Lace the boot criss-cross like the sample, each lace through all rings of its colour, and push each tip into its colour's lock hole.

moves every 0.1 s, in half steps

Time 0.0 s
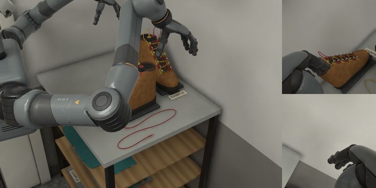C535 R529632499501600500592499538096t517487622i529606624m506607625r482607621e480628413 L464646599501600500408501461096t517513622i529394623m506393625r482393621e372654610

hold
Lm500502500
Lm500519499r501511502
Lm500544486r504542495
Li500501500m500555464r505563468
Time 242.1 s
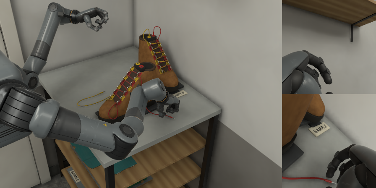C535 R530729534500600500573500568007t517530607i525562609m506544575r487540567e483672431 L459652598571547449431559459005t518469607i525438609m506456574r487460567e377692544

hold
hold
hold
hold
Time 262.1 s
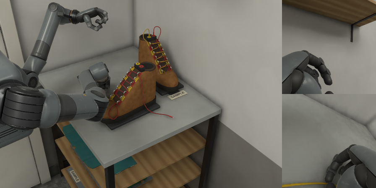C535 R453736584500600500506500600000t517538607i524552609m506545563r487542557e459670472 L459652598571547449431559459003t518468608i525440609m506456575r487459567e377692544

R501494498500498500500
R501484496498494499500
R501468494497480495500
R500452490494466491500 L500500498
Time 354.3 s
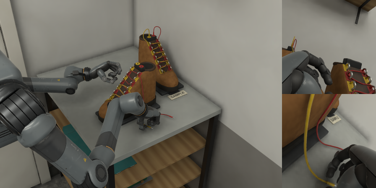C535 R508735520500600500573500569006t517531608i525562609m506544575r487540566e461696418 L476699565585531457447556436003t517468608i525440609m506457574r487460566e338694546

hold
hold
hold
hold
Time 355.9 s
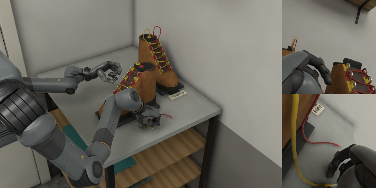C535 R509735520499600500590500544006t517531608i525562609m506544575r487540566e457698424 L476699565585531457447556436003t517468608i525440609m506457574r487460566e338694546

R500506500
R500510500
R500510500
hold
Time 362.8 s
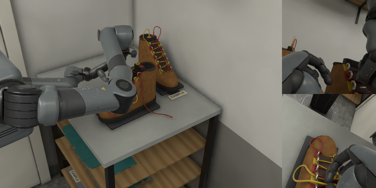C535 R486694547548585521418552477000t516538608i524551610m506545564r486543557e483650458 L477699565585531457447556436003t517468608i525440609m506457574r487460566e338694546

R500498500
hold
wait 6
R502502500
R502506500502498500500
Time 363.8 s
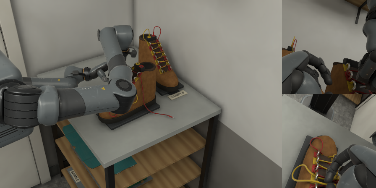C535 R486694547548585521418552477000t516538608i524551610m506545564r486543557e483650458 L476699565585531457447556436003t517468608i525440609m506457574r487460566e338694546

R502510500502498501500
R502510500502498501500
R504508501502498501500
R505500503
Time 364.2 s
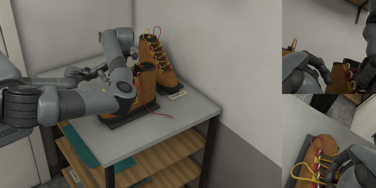C535 R486696547547585524418552477000t516538608i524551610m506545564r486543557e483651457 L476699565585531457447556436003t517468608i525440609m506457574r487460566e338694546

R507494504
R507492504
R507492504
R507492504
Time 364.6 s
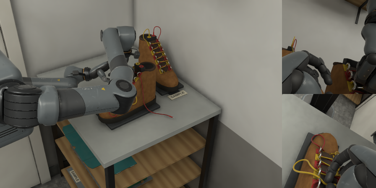C535 R488695548547585524418552477000t516538608i524551610m506545564r486543557e483650458 L476699565585531457447556436003t517468608i525440609m506457574r487460566e338694546

R507494504 L500498500499500502500
R505498505
R503500505
hold
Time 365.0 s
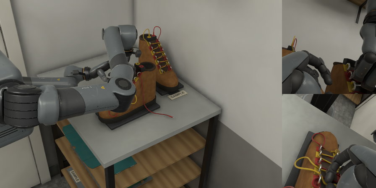C535 R489694549547585524418552477000t516538608i524551610m506545564r486543557e482649460 L476699565584531456446555436003t517468608i525440609m506457574r487460566e338694546

R499500502
R497502505
R496502507
R494502508
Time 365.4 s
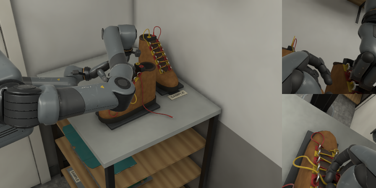C535 R489694550547585524418552477000t516538608i524551610m506545564r486543557e482649461 L476699565584531456446555436003t517468608i525440609m506457574r487460566e338694546

R494502508
R494502508
R494502508 L500500500498498500500
R494502508
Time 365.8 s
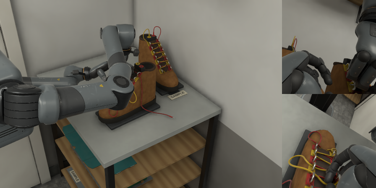C535 R487694552547585524418552477000t516538608i524551610m506545564r486543557e481649462 L476699565585531457447554435003t517468608i525440609m506457574r487460566e338694545

R494502508
R494502508
R494502508
hold
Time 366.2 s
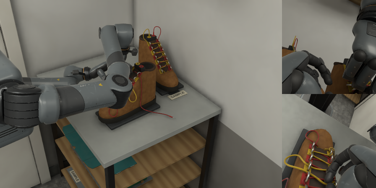C535 R485695553547585524418552477000t516538608i524551610m506545564r486543557e480649464 L476699565585531457447554435003t517468608i525440609m506457574r487460566e338695545

hold
L503498497
L520488479498502500500
L536478460
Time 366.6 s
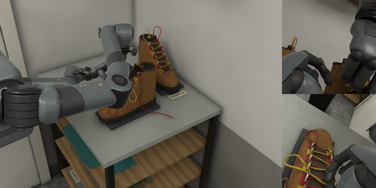C535 R485695553547585524418552477000t516538608i524551610m506545564r486543557e480649464 L478698563584531456447554435003t517468608i525440609m506457574r487460566e339695544

L531482468
L519492483
L508498492
L503500495
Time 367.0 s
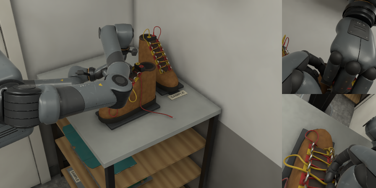C535 R485695553547585524418552477000t516538608i524551610m506545564r486543557e480649464 L483695558584531456446553435003t517468608i525440609m506457574r487460566e344698541

hold
hold
L502500500t501498500i500503500
Lt500495500i499505500
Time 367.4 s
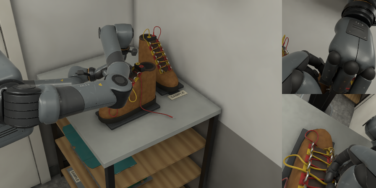C535 R485695553547585524418552477000t516538608i524551610m506545564r486543557e480649464 L483695557584531456446553435002t517467608i525441609m506457574r487460566e344698541

hold
Lt500496500i500505500
Lt500497500i500505500
Lt500501499i500501499
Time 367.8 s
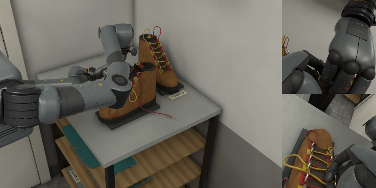C535 R485695553547585524418552477000t516538608i524551610m506545564r486543557e480649464 L483695557584531456446553435000t517463608i524447609m506457574r487460566e344698541

Lt500499499i500502498m500500499r500499499
Lt501496497i500504496m500500497r500500497
Lt501494497
Lt501494497i500505497m500500497r500500497
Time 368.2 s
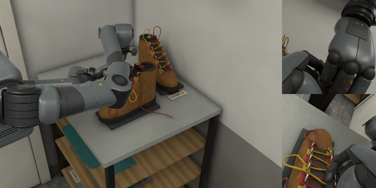C535 R485695553547585524418552477000t516538608i524551610m506545564r486543557e480649464 L483695557584531456446553435000t518462607i524447608m506456572r487460564e344698541

Lt501497499i500503499m500500497r500500497
Lt500499500i500502500m500500497r500500497
Lm500500497r500500497
Li500502499m500500497r500499498
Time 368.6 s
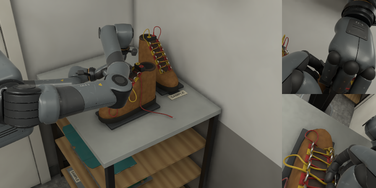C535 R485695553547585524418552477000t516538608i524551610m506545564r486543557e480649464 L483695557584531456446553435000t517462607i524447609m506456568r487460560e344698541

Lt500497499m500499498
hold
Rt502505497i500496496m500499502r500499502
Rt501501499i500501498m500500506r500497506
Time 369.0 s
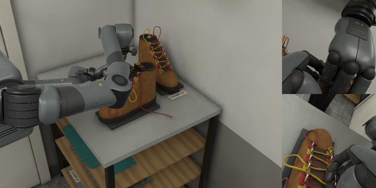C535 R485695553547585524418552477000t516538607i524551610m506545564r486543557e480649464 L483695557584531456446553435000t517462607i524447609m506456566r487459559e344698541

Rt501498500i501505499m500498508r500499507
Rt501497501i501505500m500499508r500499506
Ri501505500r500499504
Rt500497501i500502500m500501503r500499503 Li500503498r500499500
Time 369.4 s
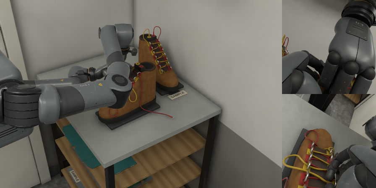C535 R485695553547585524418552477000t518537607i525557609m506543574r487541565e480649464 L483695557584531456446553435000t517461607i524447609m506455566r487459559e344698541

R500498498
R501494494t500495501i500502500 Li500503499
R501488485t500495500 L500500500500498502500
R503484477503500503500t500498500 L498500500502494508500
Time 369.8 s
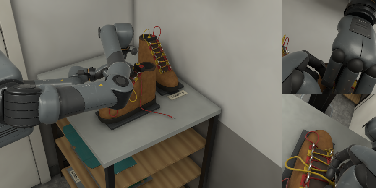C535 R485693552547585524418552477003t517532608i525559609m506544575r487540567e481649462 L483695558584531456446553435000t517461607i524448609m506455566r487458559e344698541

R512482464511504512500 L498496499506482523500
R520482454520510522500 L499494496509470539500
R530486447529518534500e535532405 L499492496515458554500t501497499i500503498e551538403
R538490443538524546500 L498492499518448566500i500504498r500500499e567518445
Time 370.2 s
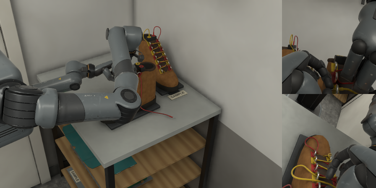C535 R489690543535587533409540490004t517532608i525560609m506544575r487540567e488654447 L482696558579556477448543427000t517461607i524448609m506455566r487458559e349705525

R540492445543524551500 L499492502517444570500t502496498i500504497m500500499e580496507
R539494447545524551500 L499492502519444568500t502495498i500505497m500500498r500499498e594476547
R537496450545526551500 L499494502516454558500t502496498e595468551
R536498452542524547500 L499494502513464544500t501498499i500503498m500500501r500500501e581466544
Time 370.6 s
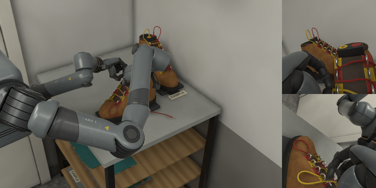C535 R497688532511581558401502516004t517532608i525560609m506544575r487540567e487667422 L481695560546588511462530412000t517461607i524449608m506455565r486457557e368702531

R528498462532518538500 L500496500509478527500r500501502
R517498475520512524500 L500496500505492511500m500500502r500501502
R506500490511504512500 L500500500501498504500m500500502
L499500502m500500501
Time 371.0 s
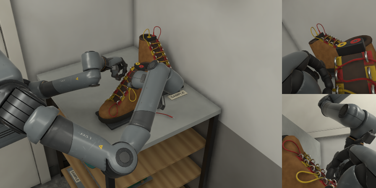C535 R501688526502570571405478524004t517532608i525560609m506544575r487540567e483674413 L480695560533593519468530410000t517461607i524449608m506456567r487458559e375699533

R499500502500500500500 Lt501499500i500502499
hold
hold
hold
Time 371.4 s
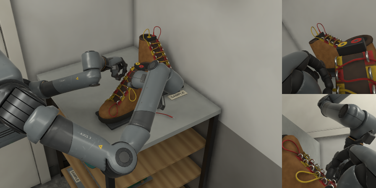C535 R501688527502570571405478524004t517532608i525560609m506544575r487540567e483674413 L480695560533593519468529410000t517461607i524449609m506456567r487458559e375698533

R502502501493504504500 L499500502
R505504503482512511500 L495500505
R510506506471522515500 L491500513
R514508507460530520500 L485500522500500502500
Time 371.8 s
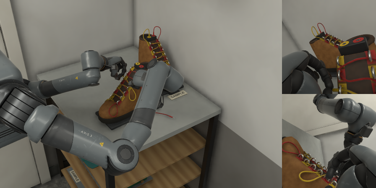C535 R502689527502579561410476535004t517532608i525560609m506544575r487540567e484671415 L479695561533593519468529410000t517461607i524449609m506456567r487458559e374699534

R516510508456538523500 L478508538497500511500e490494519
R518510508458546523500 L470520553490500519500e492492525
R518512508462552522500 L461536567482504529500e494490526
R516512506466554521500 L455548577474510537500t501498499m500500499e495486530
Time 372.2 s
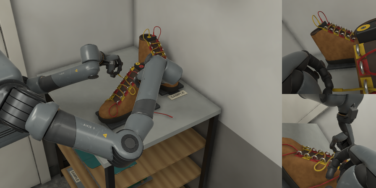C535 R506692528503595532432478570004t517532608i525560609m506544575r487540567e488666418 L472700572520597511463518409000t517461607i524449609m506456567r487458559e372697538

R514512507473558517500 L452556584469520534500i500503498r500500499
R511514512481562513500 L451562584468530528500t501497499
R507514513488564511500 L449564578476542518500
R505512511494564508500 L450564574485550508500m500500501r500500501
